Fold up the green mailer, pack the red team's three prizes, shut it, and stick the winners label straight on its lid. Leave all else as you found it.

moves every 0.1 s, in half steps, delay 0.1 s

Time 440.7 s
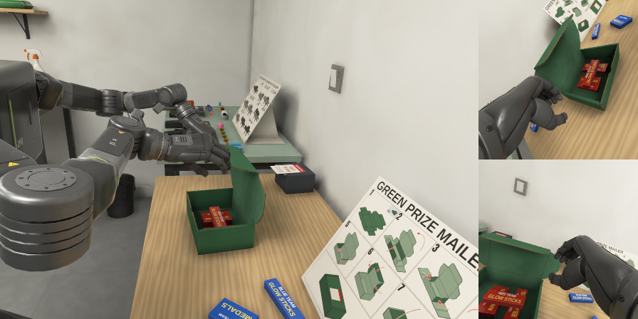C520 R485574433537581546589456505032t515523624i521570625m504571626r488571621l472572609e438548328 L471594508504599487407508536028t515475624i521432625m504432625r488431621l473429610e380565560

R561500451522492542500 L525460537454450509500
R573502461523492541500 L528460537454450506500
R582508469524494538500 L531458537456450505500
R583510479522494537500 L532460533457450503500
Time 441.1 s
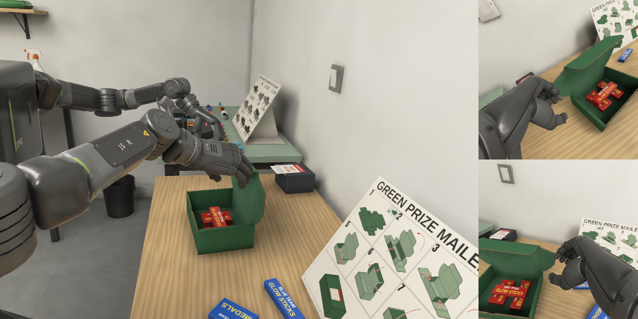C520 R495575425514581558598479506032t515523624i521570625m504570626r488571621l472572609e433545323 L476586513506592460400508503028t515475624i521432625m504432625r488431621l473429610e378566561

R580514496521496532500 L537464529457450503500
R571516516517496525500 L543470521457450503500
R549520531509498513500e539504546 L551488500467464503500
R531518537e532504541 L556504482482480500500
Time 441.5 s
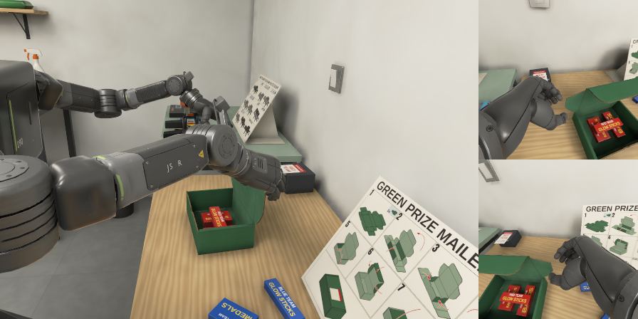C520 R513578425492571570600502508032t515523624i521570625m504571626r488571621l472572609e440545331 L486578519524574437407499463028t515475624i521432625m504432625r488431621l473429610e380568560

R513510526 L541510477494492500500
R501504510
R496498501500500500500
hold
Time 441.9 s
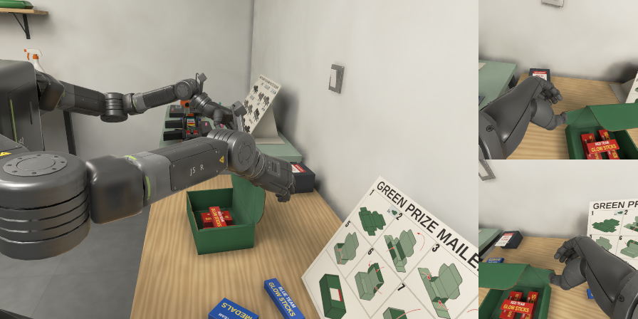C520 R516580429492571570600503508032t515523624i521570625m504571626r488571621l472572609e442546334 L493580516527571435409496458028t515475624i521432625m504432625r488431621l473429610e384569557

hold
hold
hold
R493520519502500496500t500505500i500497500m500495500r500496500l500495500 L502520479500500497500t500495500i500503500m500504500r500504500l500504500
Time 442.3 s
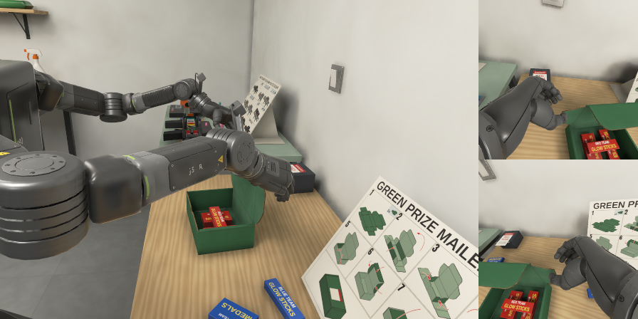C520 R516580429492571570600503508032t515523624i521570625m504571626r488571621l472572609e443546334 L493580516527571435409497458028t515475624i521432625m504432625r488431621l473429610e384569557

R490540539502500493500i500496500 L506538459502498493500r500505500l500505500
R485546546502498493500t500505500m500494500r500496500l500495500 L507546454502498490500t500495500i500503500m500504500l500505500
R490534539503498492500t500505500i500496500m500494500r500496500l500495500 L505536463502498490500t500496500i500503500m500505500r500505500l500506500
R492518521t500504500i500496500m500494500r500496500l500495500 L501520480t500496500i500503500r500505500l500506500
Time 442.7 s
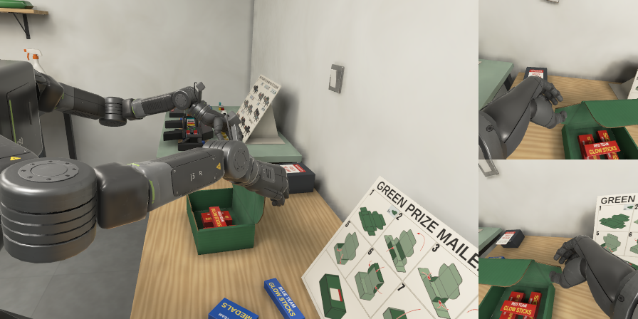C520 R514588436494571571600499509022t515528624i521566625m504565626r488567621l472567609e444550337 L494587509531571436410501457019t515470624i521435625m504436625r488436621l473434610e384575554

Rt500504500m500494500r500496500l501495500 L498504491t500496500i500503500m500505500r500505500l500506500
R497496500t500505500i500496501m500494500r500496500l501495500 Lt500496500i500503500m500505500r500505500l500506500
Ri500496501m500494500r500496500l500495500 Lt500496500i500503500m500505500r500505500l500506500
Rt500505500i500495500m500494500r500496500l500495500 Lt500496500i500504500m500505500r500505500l500506500
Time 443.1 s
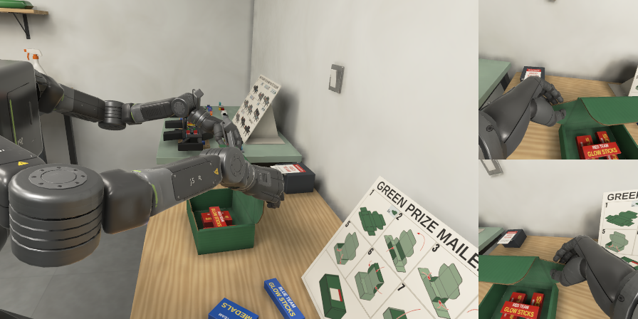C520 R513589438495570571600497509011t515533625i521562626m504557626r488562621l473561609e445551338 L495589507532570437410503457009t515466624i521439625m504442625r488442622l472441610e384575554

Rt500505500i500493500m500494500r500496500l500495500 Lt500496500i500504500m500505500r500505500l500505499
Rt500505500i500493500r500496500l500495500 L499498499t500496500i500504500m500505500r500501500
R497498500500502500500t500500499i500493500m500499499r500496500l500496500 L499498499500498500500t500501500i500504500
R493500498500516500500t500505498i500497498m501496498r500493500l500494500 L494500497500486500500i500504500m500500499
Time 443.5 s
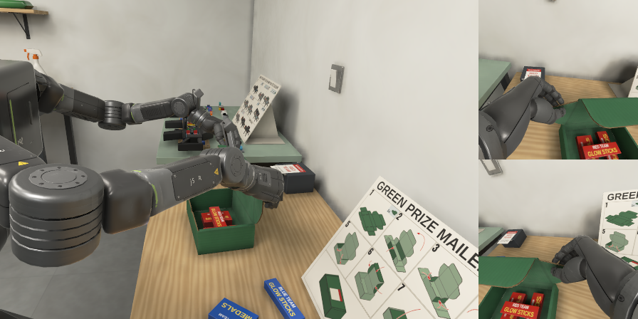C520 R514589438495570571600497509003t515537625i521556626m503553627r488558621l472555609e445551338 L495589507532570437410503457003t515463625i521443625m504447626r488445622l472447609e384575554

R489500499500530500500t501513495i499495497m501494497r500491500 L489500494500470500500t500500499i500504500m500500499e494512497
R485500498500538500500t502521492i499492495m501493496r500496499 L485500492499462499500t500497499m500501499e496518493
R483500499501540499500t503523491m500493497r500496498 L485498492499460499500t501490497i500502499m500504499r500502499l500503500
R484500501503540500500r501495498e504522513 L486498491499462499500t502482494i500505497m501506498r500503499
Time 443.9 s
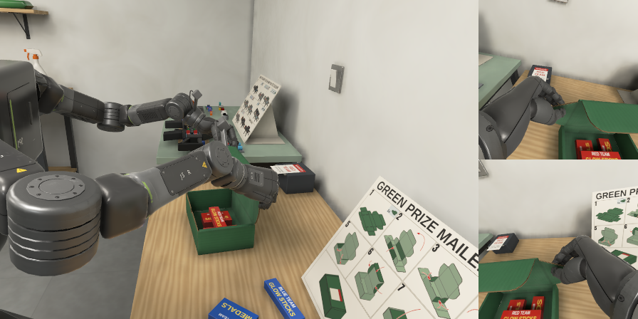C520 R512590438510570571599497489000t515538624i520550624m504552625r487554622l472549609e444556338 L493589506545570445420503440002t515464624i521448625m504447625r488444622l472447609e383579552

R484498501503540500500r501495498e507520520 L485498489499460499500t503477492i500508496m501508497r500504498
R480500502503540500500e510518526 L484498488499460499500r501505498
R476500503501540499500 L484498485499460499500t503480492i499507497m500508496
R474500504501538499500 L481498482497464497500
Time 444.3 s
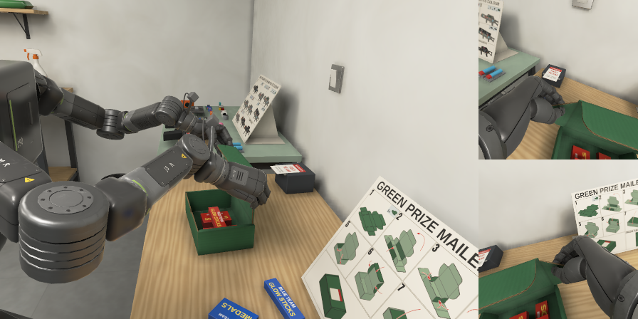C520 R509589438530569566592497462000t515538624i520551624m503552626r488554622l472549609e445560342 L491589505559569459440504420000t515461624i522449624m504447626r488443622l472450609e386584546

R474500507503536500500 L481500479497466497500
R474500513504532499500 L484500477499468499500m501509496r500505498
R474500516503530497500 L486500472499470499500
R476500519503526497500 L487498471497472497500
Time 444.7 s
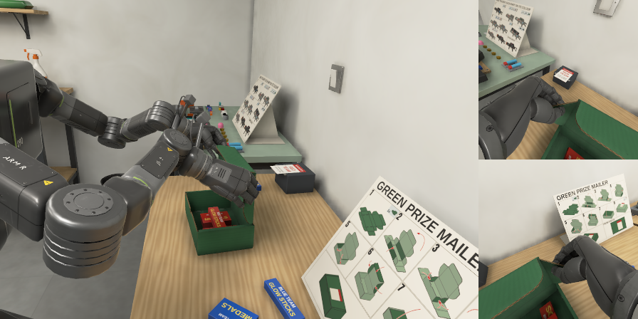C520 R505590439547567558580496440000t515539624i520552624m503552626r488552622l472549609e448564351 L488589502569568474461504408000t515461624i521448624m504447626r488445622l472450609e391589538

R476500521503524500500t502520492i500491496e517510552 L490498471497474497500e532512458
R480500523503520500500 L496500471499480499500i500509496m501508496r500501500e530506465
R482500525501516499500 L499500472500486497500
R479506522502508496500t500518493i499489496 L493504471500490494500
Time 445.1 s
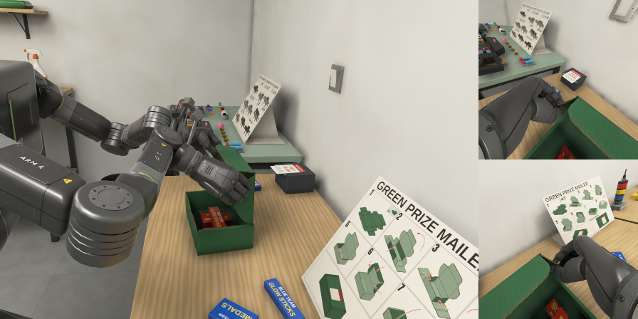C520 R502590442557566550568496427000t516540624i521554625m503551625r488550620l472549609e451567360 L486590498574566486478503403000t516460624i521447625m504449625r488448621l472450609e397592531

R475510517503504492500 L486508472500494492500i499511495m500506497r500501500
R468516510505500488500i499489496 L477514475502500487500
R464520505505498485500e486534499 L471518480505504485500t499482492i498510496
R463526501504496483500e478548493 L468524483507504483500
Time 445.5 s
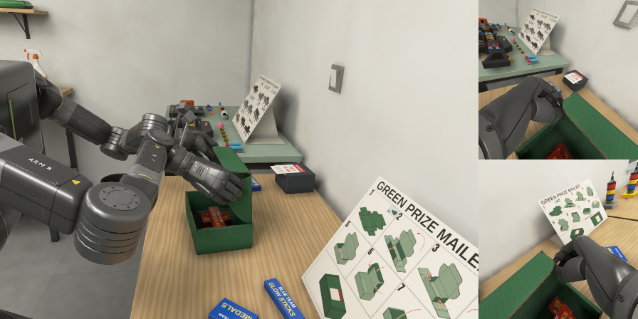C520 R497591443564559549564493424000t517540624i521555625m503551625r488549620l472549609e449571362 L483591494580560491484506402000t518461624i522445625m504450624r488448621l472450609e394595529

R465530500504496483500e471556491 L468528483505504482500
R465534500505496482500t497518492m501495497e467560490 L470532484505502482500t499482493i500512496m501505498r500501500
R467536500505496482500e465558491 L471536486505504482500
R469540501502496482500e462558491 L474540486505504482500
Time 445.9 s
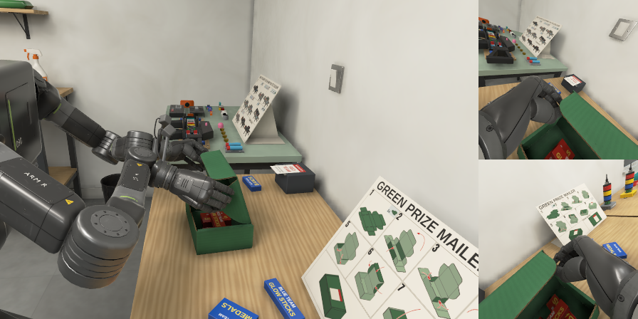C520 R491595441572547551562487423000t517540624i522555625m503551625r488549620l472549609e443582360 L477595492587548493485513402000t517460624i521445625m504449625r488449621l472450609e386600531

R472542501502496482500e458556492 L477540486505504482500
R476544503502496482500e455552492 L481542488507504483500
R479544503504496483500e456548494 L484542488507504483500t498482493i499511496r500501500
R488532505502496490500t496517493e472530496 L492530491505504490500
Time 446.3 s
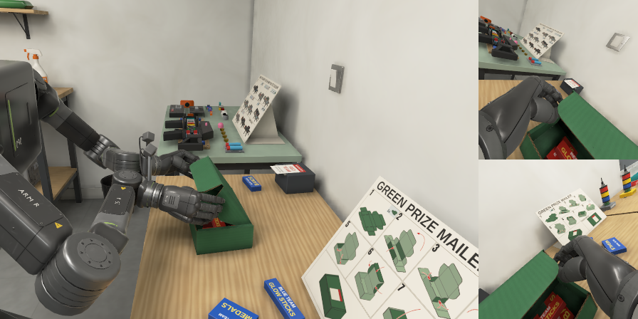C520 R486602440578535552560481422000t517540624i522556626m504551625r488549620l472549609e435593358 L471602491593535495487519403000t517460624i522445625m504449625r488450621l472450609e379603531

R495518507 L500516492
hold
hold
hold
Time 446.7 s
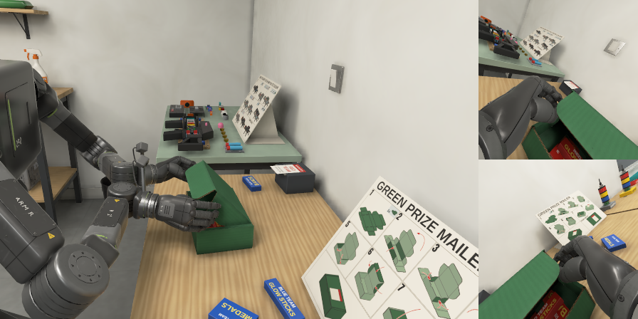C520 R484604440579531552559480422000t517540624i522556626m504551625r488549620l472549609e433595358 L470604491595531495488520403000t517460624i522444626m504449625r488450621l472450609e378604531

R503508503494492503500t497512495i499491497m501496498 L504504496t497483492i499512495m500506496r500501500
R503508500494490503500t499503499i500497499m500499499e491502481 L503504497
R500506497t500499500i500501500m500501500r500501500l500501500e485508481 L503504497
R496504493496494501500t500499500i500501500m500501500r500502500l500502500e484510482
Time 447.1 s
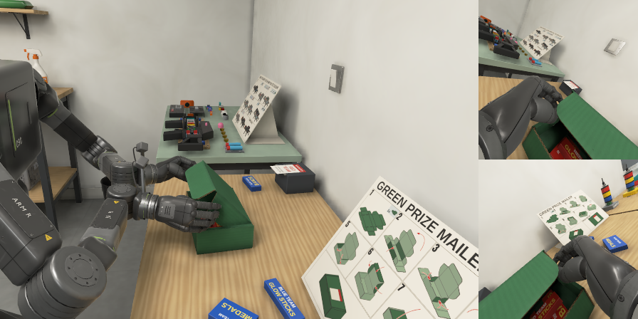C520 R484604439578532555562479424000t518539624i522557626m504552626r488549620l472549609e431595355 L470604491595531494488520403000t516460624i522445625m503450625r488451621l472450609e378604532

R481494482496492501500t499498500i500502500m500502500r500503500l500503500e478508469
R466482469493488501500t500498500i500502500m500502500r500503500l500503500e471502450 Lt497483493i498514495m501505498r500501500
R460460453480482502500t499494500i500505500m500508500r500509501l500507500e478472425
R463442447467474503500t499489499i500510499m500512499r500515501l500515500e495438411
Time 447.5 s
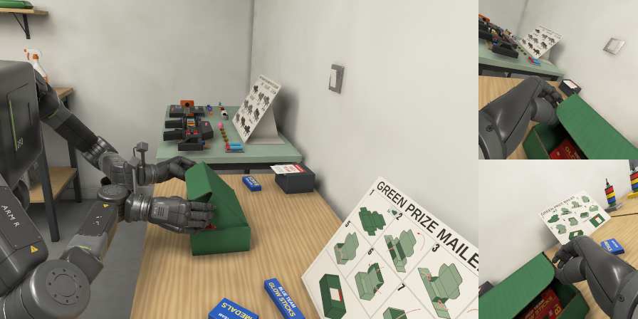C520 R478601434573536558568475431011t517531625i522560626m504556626r488554620l472553609e427595346 L471604490595531493486520403000t516462624i521447625m504451624r488452621l472450609e378604532

R481430461454466506500t497485498i499514499m500512499r499519501l500518500e516412416 Lt498480492i499510495m500503498r500501500
R501438486448462512500t498482500i499517500m500514500r499519500l500520500e529408439
R512444508445460517500t499489500i499511500m500514500e537408466
R513450523445462523500i500505500r500507500l500510500
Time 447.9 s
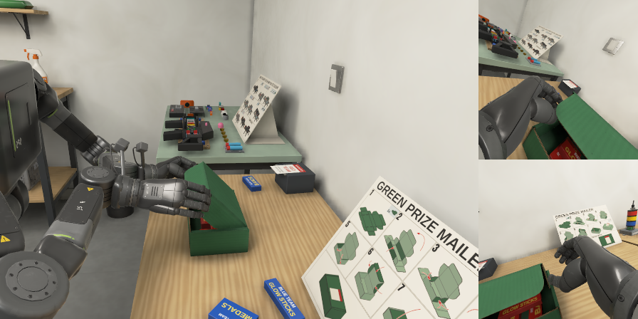C520 R477589429554562558584462462044t515516624i521578626m504573625r487576621l472576610e432576333 L471604490595531493486520403000t516461624i520447624m504450624r488453621l472450609e378604532

R511458536446462524500
R512466546448464528500
R514474555447464531500
R515482567446466533500
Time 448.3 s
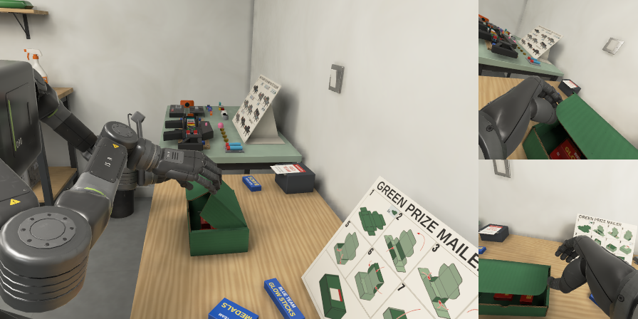C520 R478583437526588539596472499048t515515624i521578625m504578625r488578621l472581610e444562340 L471604490595531493486520403000t516461624i520447624m503450624r488453621l472450609e378604532

R518502586449470533500e568446617
R519520604450474534500 Lt497481492i500512495r500501500
R513536613455480530500
R500544608463484525500
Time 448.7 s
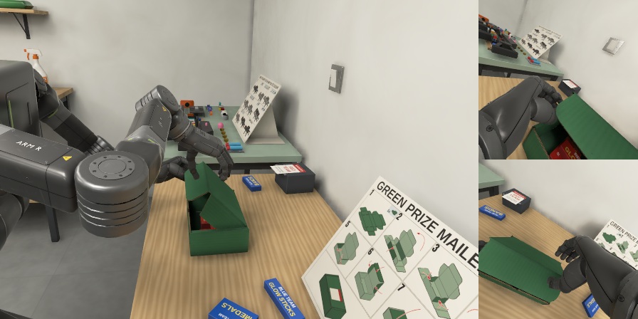C520 R481586455499600508597499523048t515515624i521578625m504578625r488578621l472581610e456554368 L471604490595531493486520403000t516461624i521447624m504450624r488454621l472450609e378604532

R483542577478492512500
R474534540493496501500
R478520512 L500504500
hold
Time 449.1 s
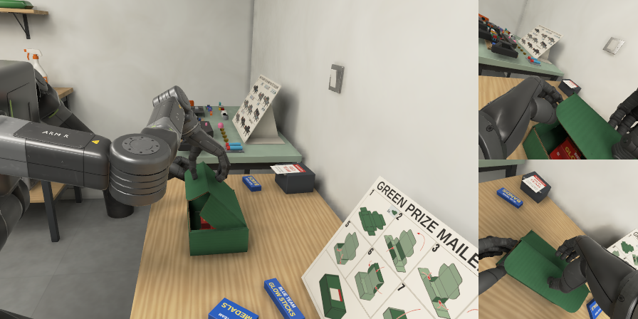C520 R477593466494600498596506527048t515515624i521578625m504578625r488578621l472581610e457555381 L471604490595532493486520403000t516461624i522447624m504450624r488454621l472450609e378604532

R496502498501502499500t501501500
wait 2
Rt501500501 Lt497486495i499509497m501502499
Lt499495499i499503499m500501500
Lt500501500i500499500m500499500r500499500l500499500
Lt500501500r500498500l500498500
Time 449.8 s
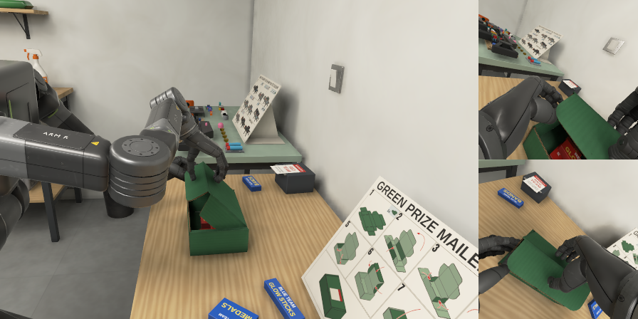C520 R477593466494600499596506526048t514515625i521578625m504578625r488578621l472581610e457555381 L471604490595532493486520403000t516463625i521447625m504450625r488454621l472450609e378604532

Lt499501500i500498500m500498500r500497500l500497500
Lt499502499i500497500m500497500r500497500l500497500
Lt499505499i500494500m500492500r500493500l500494500
Lt499511499i500489500m500487500r500487500l499486500
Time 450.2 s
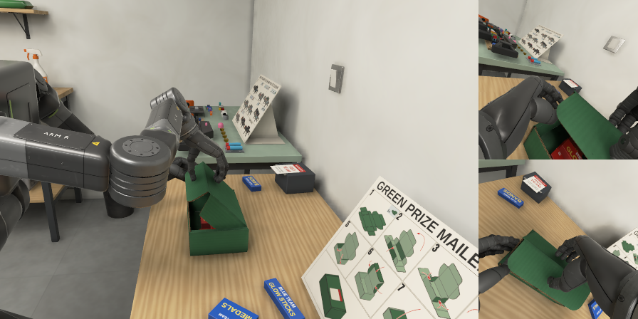C520 R477594466494600499596506526048t515515625i521578625m504578625r488578621l472581610e456555381 L471605491594533493486520403004t516465624i521444625m504448624r488451621l473447609e378604532

Rt501501500 Lt499512500i500492501m500488501
Lt499510500i500494501m500492501r500490501
Lt500506500r500493501l501495500
Lr500495501
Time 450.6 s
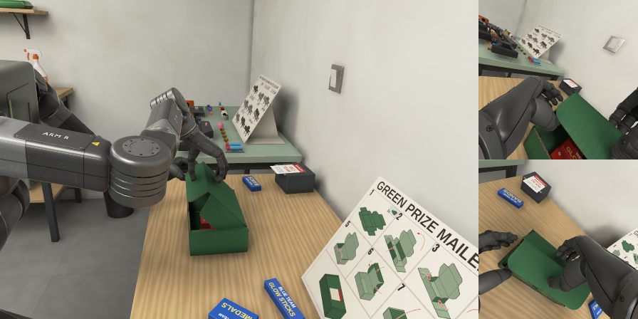C520 R477594466494600499596506526048t515515625i521578625m504578625r488578621l472581610e456555381 L471605491594533493486520403026t515476624i522435626m504435625r488438621l472434609e378604532

Rt501501499 Lt500498500
Lt500496500
hold
Rt501500500 Lt500497500
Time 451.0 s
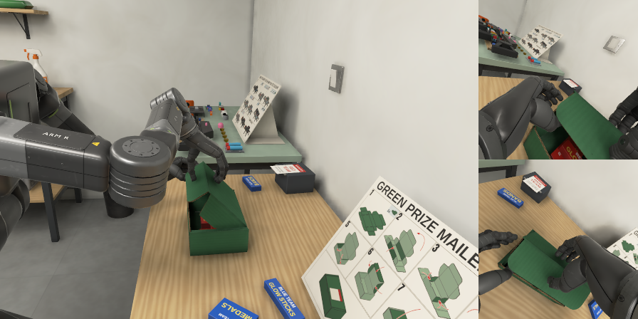C520 R477594466494600499596506526047t515516624i521578625m504578625r488578621l472581610e456555381 L471605491594533493486520403026t515476624i522434626m504434625r488434622l473432609e378604532

L494496500
L477490504
L455482513t500499500e475492526
L432468529500504500500e455480552
